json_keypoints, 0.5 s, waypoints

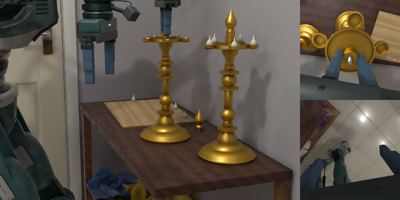R 301 -389 1020, 1 0 -100, -33 -94 -1, 110. L 493 100 1074, 0 0 -100, -17 98 0, 29. Base. Camera 341 -1462 1199, 6 97 -22, 100 -7 0
{"right": {"points": [299.9, -389.7, 1140.0, 322.0, -327.8, 1020.3, 279.0, -450.5, 1019.6]}, "left": {"points": [492.9, 100.2, 1194.0, 488.6, 124.1, 1073.9, 497.1, 75.9, 1074.0]}, "base": [0.0, 0.0, 0.000]}

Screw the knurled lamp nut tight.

{"right": {"points": [300.0, -389.4, 1140.0, 322.1, -327.6, 1020.4, 279.1, -450.3, 1019.7]}, "left": {"points": [492.6, 101.9, 1193.9, 514.6, 121.9, 1074.0, 473.0, 80.2, 1073.8]}, "base": [0.0, 0.1, 0.000]}
